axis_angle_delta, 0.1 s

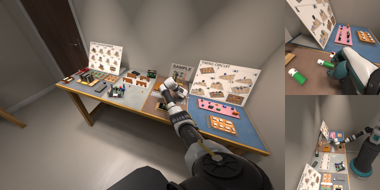R 470 -675 12, 28 -42 -86, -83 -56 0, 18, tips 15 23 125, 15 70 125, 7 43 74, -10 40 66, -22 39 59. Base. Head -30 38. Camera 107 -48 566, 63 -39 -67, -50 -87 4

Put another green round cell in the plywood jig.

position: 0.0 0.0 -0.1; rotation: 0.17 0.96 -0.22 0.1; gripper: 1.0; thumb: 0.0 0.6 0.0; index: 0.0 -0.5 0.0; middle: 0.0 0.0 0.0; ring: 0.0 0.0 0.0; little: 0.1 0.0 -0.1
base: 0.0 0.0 0.0
head: 0.1 0.0
